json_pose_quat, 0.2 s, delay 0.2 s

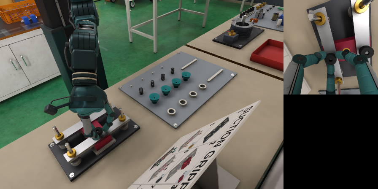R 448 -280 924, 8 -6 -99, -64 76 -10, 26, tips 0 -21 153, 18 11 153, -19 11 152. Base. Camera 791 -424 1350, -53 53 -66, 74 67 -6
{"arm": {"position": [0.448, -0.280, 0.924], "rotation": [0.028, -0.341, 0.938, -0.044], "gripper": 0.026, "thumb": [0.000, -0.021, 0.153], "index": [0.018, 0.011, 0.153], "middle": [-0.019, 0.011, 0.152]}, "base": [0.000, 0.000, 0.000]}

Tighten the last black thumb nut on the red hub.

{"arm": {"position": [0.449, -0.279, 0.923], "rotation": [0.037, -0.072, 0.996, -0.032], "gripper": 0.008, "thumb": [0.000, -0.014, 0.150], "index": [0.009, 0.005, 0.148], "middle": [-0.010, 0.006, 0.149]}}
